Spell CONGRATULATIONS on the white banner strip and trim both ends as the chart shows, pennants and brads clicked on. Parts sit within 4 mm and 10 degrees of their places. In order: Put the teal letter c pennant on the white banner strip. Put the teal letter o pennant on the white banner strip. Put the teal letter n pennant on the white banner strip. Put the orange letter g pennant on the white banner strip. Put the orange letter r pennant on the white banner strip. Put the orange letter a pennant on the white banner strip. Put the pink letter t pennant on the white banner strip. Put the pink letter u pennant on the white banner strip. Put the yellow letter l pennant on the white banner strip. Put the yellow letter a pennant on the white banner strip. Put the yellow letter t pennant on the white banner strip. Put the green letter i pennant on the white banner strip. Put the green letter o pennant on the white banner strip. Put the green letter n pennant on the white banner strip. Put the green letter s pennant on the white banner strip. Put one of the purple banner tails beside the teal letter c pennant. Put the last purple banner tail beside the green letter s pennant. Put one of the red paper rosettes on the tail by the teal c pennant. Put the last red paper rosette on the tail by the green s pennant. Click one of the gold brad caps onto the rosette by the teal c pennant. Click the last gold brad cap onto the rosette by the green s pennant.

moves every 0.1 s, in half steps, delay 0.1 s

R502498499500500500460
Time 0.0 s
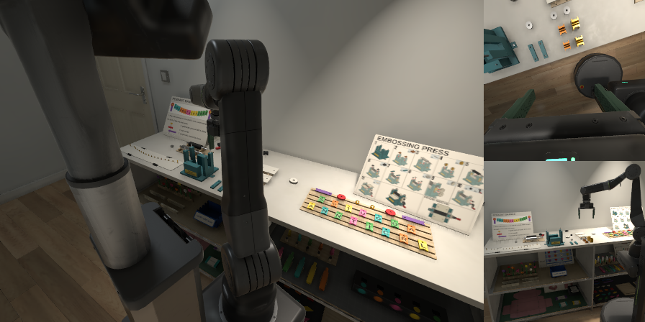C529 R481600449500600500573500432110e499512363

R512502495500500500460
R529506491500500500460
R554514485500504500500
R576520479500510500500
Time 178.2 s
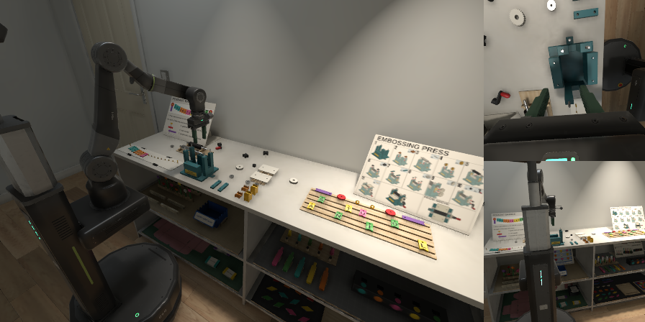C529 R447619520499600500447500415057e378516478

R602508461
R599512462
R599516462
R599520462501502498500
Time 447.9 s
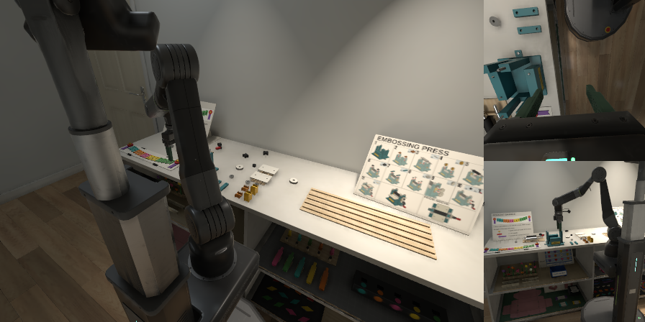C529 R427620479500600500450500413079e459515405

R502500499
hold
hold
hold
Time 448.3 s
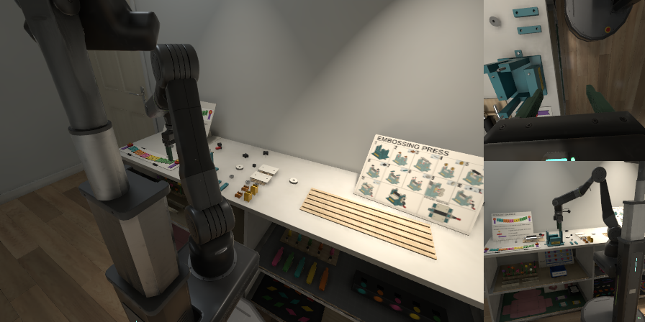C529 R427620479500600500450500413079e459515405

done
